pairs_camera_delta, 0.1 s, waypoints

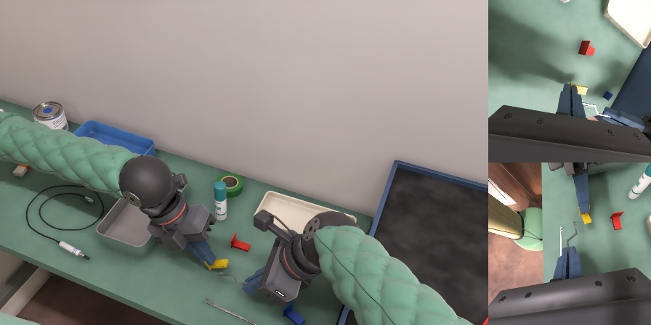R 13 214 879, -56 48 68, 31 -64 70, 2. L -70 181 956, 45 72 53, 84 -15 -52, 1. Camera 1619, 1 -74 -68

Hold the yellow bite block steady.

R: position x=+1 y=-3 z=+5 rotation rx=+0.0 ry=+0.3 rz=+0.3 grip=-2 | L: position x=+1 y=+1 z=+0 rotation rx=+0.2 ry=-0.5 rz=+0.6 grip=-1
